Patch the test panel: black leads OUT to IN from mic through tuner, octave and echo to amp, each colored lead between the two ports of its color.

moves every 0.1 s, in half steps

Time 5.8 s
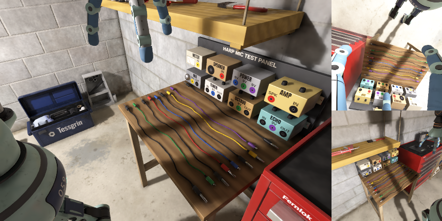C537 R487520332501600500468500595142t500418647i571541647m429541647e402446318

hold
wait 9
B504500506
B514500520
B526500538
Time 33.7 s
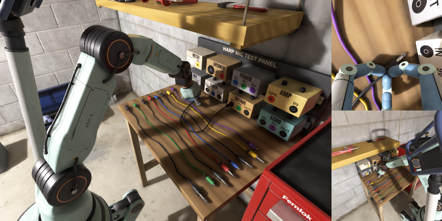C537 R532631446536586537592474471008t500488632i511507629m491506631e462535364

R506488491497506493500
R511482484496510489500t500503499i499499500m503497498
R517478475493516484500i498498499m504497497
R521476467491520482500m504497498
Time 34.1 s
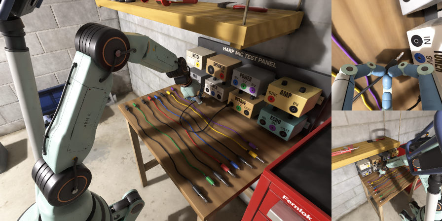C537 R535627442547583529586464464006t500489632i510506629m492506631e460533362

R526480462490524478500i499499500m503497498
R528488463492524478500t500503498i498499500m504496497
R527494465494520480500t500504497m505495496
R522496470495514485500i498499499
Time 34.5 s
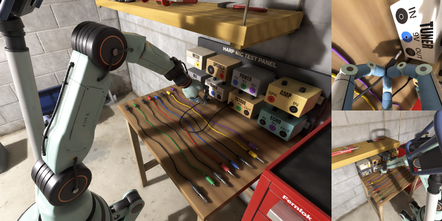C537 R541624433563576517573450453004t500489631i508505629m492506632e459532362

R514498478496510489500t500504498
R509498487498506491500t500504498i499500500
hold
hold
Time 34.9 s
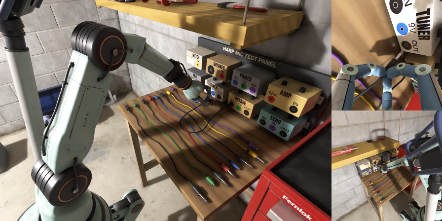C537 R543623431567573513569446452003t500490632i507504629m492506632e458532362

hold
hold
R506502503500502500500
R511502508
R514502511
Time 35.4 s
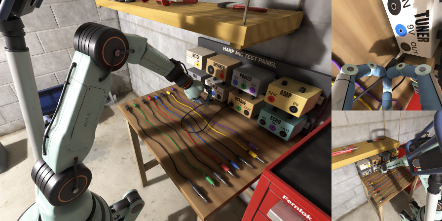C537 R544624432567573513568446451003t500490632i507504629m492506632e459533363

R514502511
R515500509
R515500509
R515500509
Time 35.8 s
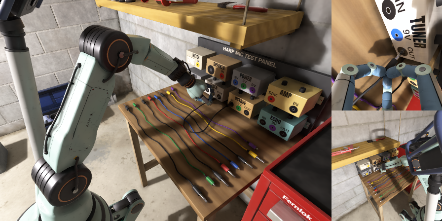C537 R548624434567573513568446451003t500490632i507504629m492506632e461535365

R515500509
R515500509
R515500509
R518500512t500505498i499499500m506495496
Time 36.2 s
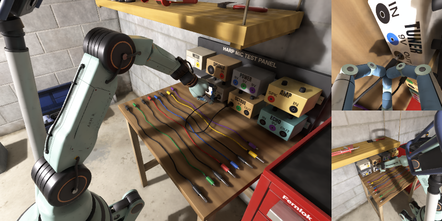C537 R551624436567573513568446451003t500490632i507504628m492506632e463537367

R520502512t500505497i498499499m507495495
R520500512t500506497i498498499m508494494
R524500515i498498499m509494493
R522502512i498499499
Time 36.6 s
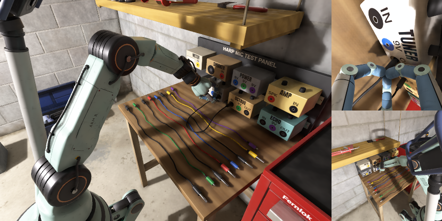C537 R553624438567573513569446451002t500489631i506503628m491506633e464539368

R517500509
hold
hold
R513502507
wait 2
R508502502
R500502498
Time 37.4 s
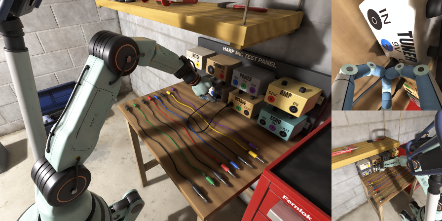C537 R554624438567573513569446451002t500489631i505503628m491505633e465539369

R495502495t500503498i502501501m506497495
R493502493t500496500i507504503m498500498
R491500494t500492501i510506504m492503500
R491498494i508505504
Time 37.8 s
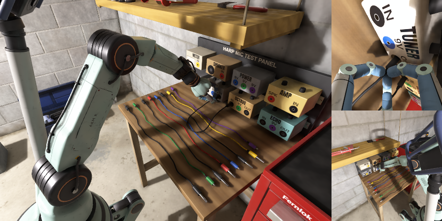C537 R552624437567573513568446451008t500486631i511506630m491506631e464538368

R494498497t500490501i509506503m489506502
R494496497t500495500i505503501m494503501
R487488493t500486501i514508502m486508502
R478480490t500485508i521512513m480511513
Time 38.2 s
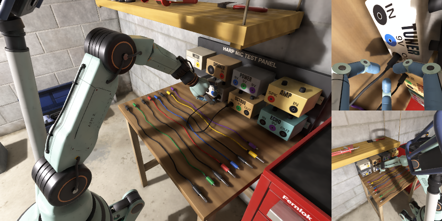C537 R550623436567573513568446451030t500476633i520511633m480512633e462537366

R469472484t500478514m482511513
R461466478i513508510m487507510
R454462475m495503504
R448462474498498502500
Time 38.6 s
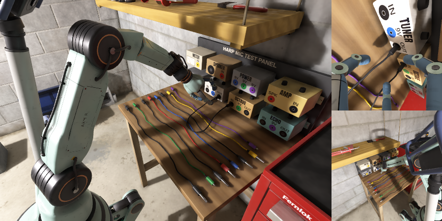C537 R542615432567573513568446451074t500455647i539523646m461522646e456530360

R447466481495492505500i500500501
R448476494490484510500t500485500i493496493m505497495
R451490513484470517500t500497500i490494489m511494488
R455502532481458523500t500509494i489493487m511494486
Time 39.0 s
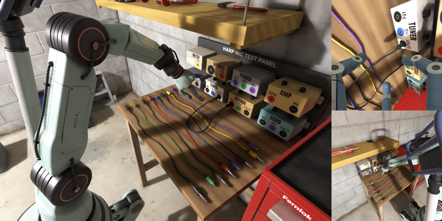C537 R530610430560579516578448465071t500446647i533519641m466520642e451526353

R458512547481448527500t500511498i490494491m510495490
R461520556482440529500t500510494i491494496m509495496
R465524556486434530500t500510493i491495499m509495499
R465522556490430529500t500512489i495498500m506496500
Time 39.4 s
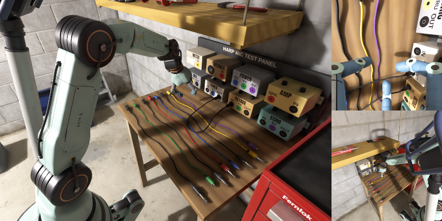C537 R520614442533591525593464509043t500462641i522512633m478513633e454529358

R470520551497428526500t500511492i495498500m504497500
R473520546504426523500t500508495i496498500m503498500
R481516535510426522500t500506499i497498500
R484512528514428521500t500505500m502499500
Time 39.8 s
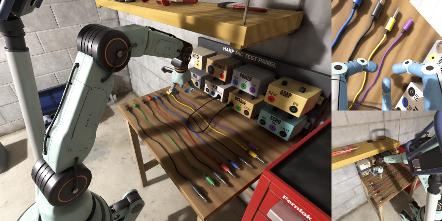C537 R513618452500594535579478558028t500474633i517510633m482510633e461535364

R492510519519436518500t500506500
R496508511520444514500t500503499i498499499m502499499
R499506506517460509500t500504498i495497497m505497497
R497504504511476506500t500501499i498499499m502499499
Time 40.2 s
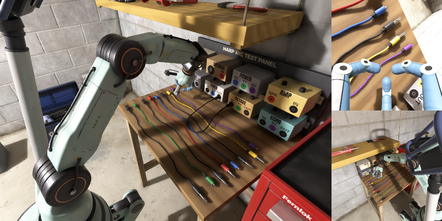C537 R511619455475587541552476582021t500479632i515509632m485509632e469542368

R500502502506488503500t500503499i496498498m504498498
Rt500501501i503502502m497502502
R500500500
Rm497502502
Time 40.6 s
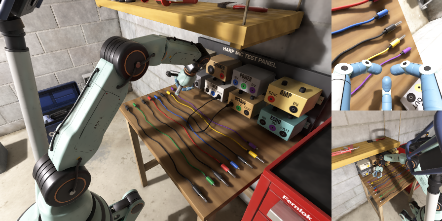C537 R511620455471586542548475584020t500481632i515509632m485509632e470543369

R500500500500502502500
R495500505497510506500
R490502510492522509500
R484504517485538513500
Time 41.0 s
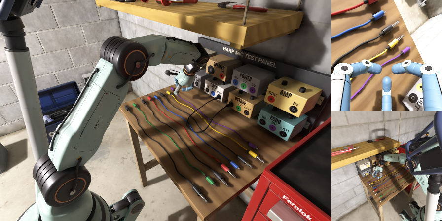C537 R510620456472586542556479580022t500481632i516510633m484510633e470543369

R481504525480552519500
R478504528479558522500
R476504528479560522500
R476506528479560522500
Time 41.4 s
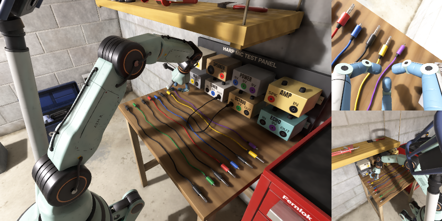C537 R505621462475588540585501552022t500481632i516510633m484510633e468544372

R476508528481560523500
R479512524484550517500
R482516521487540514500
R485522515492524509500
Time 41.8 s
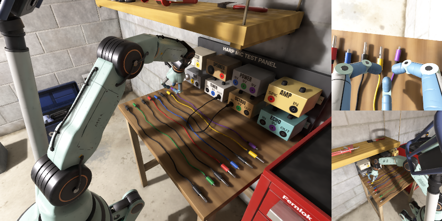C537 R500623468477590538597518515022t500481632i516510633m484510633e466545375

R492528511
R497524506500502500500
R498516502500498500500
R498508500502488500500
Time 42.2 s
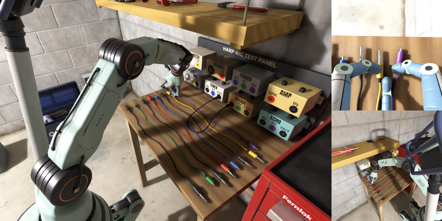C537 R499628469477590537597520511022t500481632i516510633m484510633e466547377

R498506498502476500500
R499504496500466500500
R497502495500460498500
R497502495503456493500
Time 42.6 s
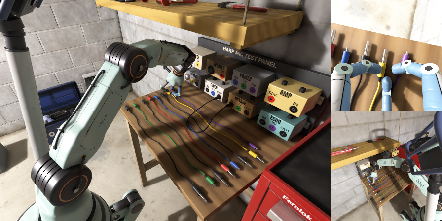C537 R498629468470590532592519534022t500481632i516510633m484510633e469551380

R497502495509456485500
R497502495516454483500
R497504493520454481500
R500504492522454482500
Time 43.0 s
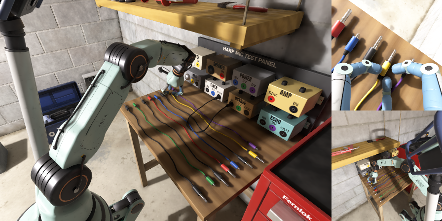C537 R498630467471591531576503564022t500481632i516510633m484509633e468550379

R500504492524454482500
R500504492523456486500
R502504492520460490500
R503504494520466492500
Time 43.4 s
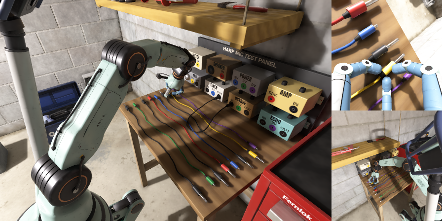C537 R498630465469588536550483585022t500481632i516510633m484509633e468547376

R501502496517470495500
R501502496511482498500
hold
Rt500499501
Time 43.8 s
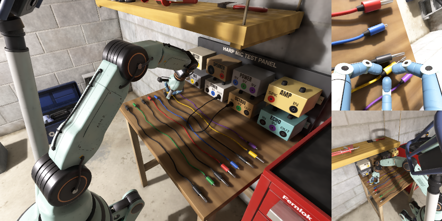C537 R498630465466586539538474589021t500482632i516510633m484510633e469547376

hold
Rt500505501i496497500m504497500
hold
Ri495497500m505497500
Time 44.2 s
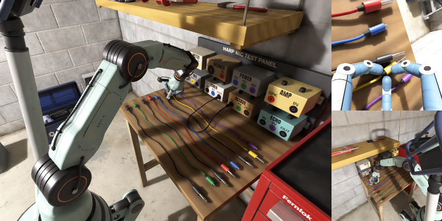C537 R498630464466586539538475589015t500485633i514508633m486508633e469547376

Rt500505500i495497500m505497500
Rt500504500i500500499m505497500
Rt500505500i501500500m501500500
Rt500502498i497498498m503498497
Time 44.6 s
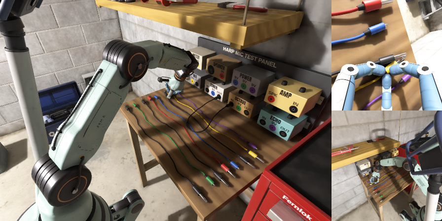C537 R498630464466586539538474589009t500489633i513507632m489506634e469547375

Rt500503497i493496497m506496495
hold
R500500502
R498496502t500504497i495498499m507496496
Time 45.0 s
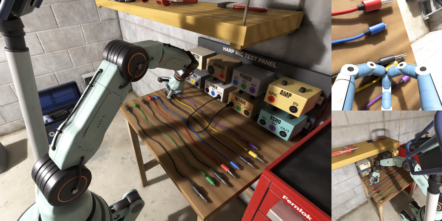C537 R498630465466586539538474589005t500489633i508505630m490506633e469547375

R498484500t500505497i497498499m507496495
R500472500500504500500t500505497i497498499m507496495
R502464500500514500500
R502464500498526502500t500505497
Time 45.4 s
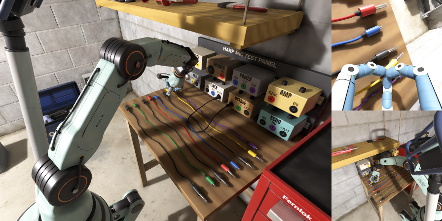C537 R498625465468586541542474587002t500490632i505503629m492506633e468545374

R502468500498542502500
R502476502499556504500m507495495
R502484502501568504500
R502490502501572504500t500506496i497498498m508494494
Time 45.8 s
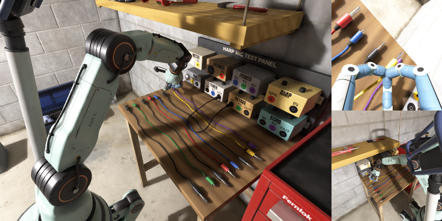C537 R499620465484585550574477563001t500490632i505503629m492506633e462537368

R502492502503570505500i496498497m509493493
R502494502503566505500t500507495i495497497
R500496500504562503500
R500496502506560503500
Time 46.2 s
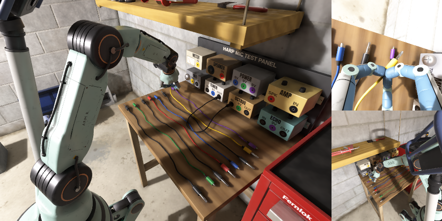C537 R500618466508584554596478519001t500490632i505503629m492506633e455531363

R500496502507558503500
R502498502507554503500
R502496502511552504500
R503494505513550505500t500507496i496498498
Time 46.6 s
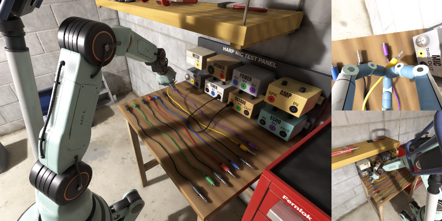C537 R501617466528581552596482477001t500490633i505503629m492506633e452529362

R507496505511546504500t500507495i495497497
R513500509511542504500t500506496i496498498m508494494
R516502511511538504500t500505497i497499499m507494495
R520506512511532506500
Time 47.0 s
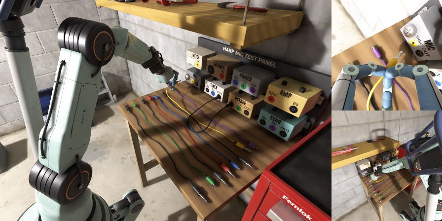C537 R503617468541578548584489447001t500490633i505503630m492506633e451530365

R527516518507522503500
R535522521504514501500t500506496m507494494
R535526521
R531524518
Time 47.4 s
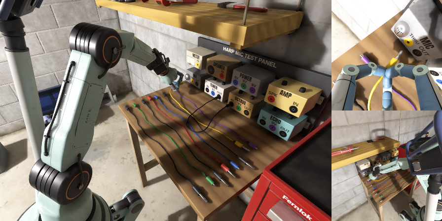C537 R510621472545577546578492438001t500490633i505503630m492506633e454535371

R524516515
R514510511
R507506505
hold
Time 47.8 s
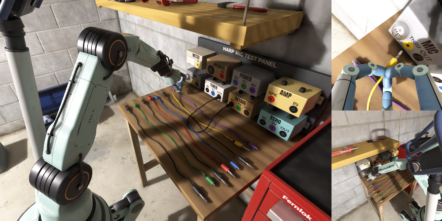C537 R514624475545577546578492438001t500490633i505503630m492506633e456538374

hold
hold
R506498503
R511496506502502498500
R515496509
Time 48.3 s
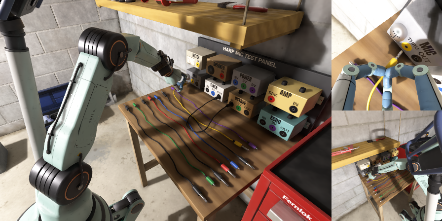C537 R515624476545576547577492437001t500490633i505503630m492506633e456538374

R517498509502502498500
R517500509
R513500509500500498500
R513500509
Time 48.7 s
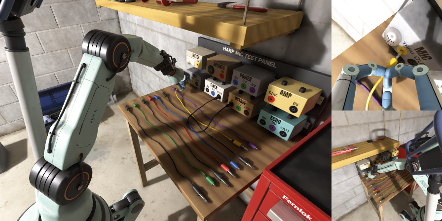C537 R518623478546575547577492436001t500490633i505503630m492506633e457540376

R515500509
R515500509
R516500511
R518500512
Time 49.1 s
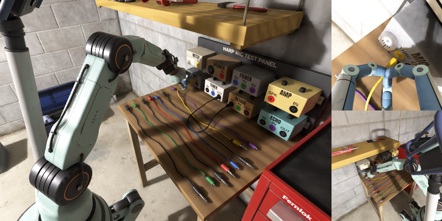C537 R521623480547575547577492437001t500490633i505503630m492506633e459542378

R518500512t500507495i496498497m509493493
R520500512t500508495i495497496m510493492
R522500512
R520500510
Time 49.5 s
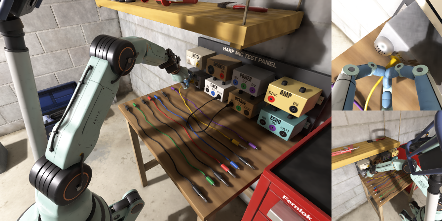C537 R524623482546575547577492437001t500490633i505503630m492506634e460545380

R515500509
R515500509
hold
hold
R506502501
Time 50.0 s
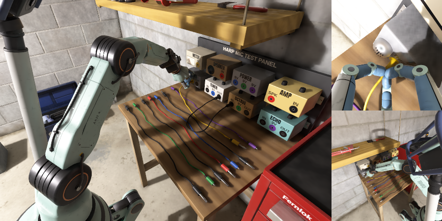C537 R525623482546575547577492437001t500490633i504503629m490506634e460545380

R500502498
R495502495t500504497i499500499m507495494
R493500493t500497499i507504502m499500497
R491500492t500491500i511506503m492503499
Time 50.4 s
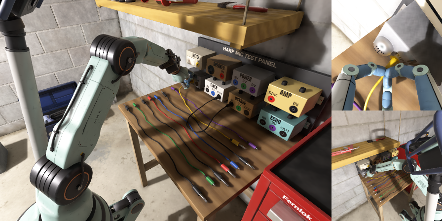C537 R524623481547575547577492437002t500490633i506503630m492506633e460544379

R491498494t500491500i511506503m491504500
R495496495
R495496495t500496500i505503500m495502500
R492490490t500496500i505503500m495502500
